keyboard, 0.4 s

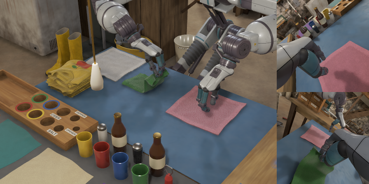R 57 913 1545, 18 97 -16, 73 -24 -64, 1, tips 23 51 151, 31 72 155, 6 72 154. L 256 918 1296, 2 100 2, 75 -2 66, 28, tips 22 -34 154, 30 -82 155, 6 -82 154. Base. Camera 1805, -2 55 84, 100 3 0

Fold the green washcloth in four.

R> a9 r5 w7 k1 l2 x1 L> x1
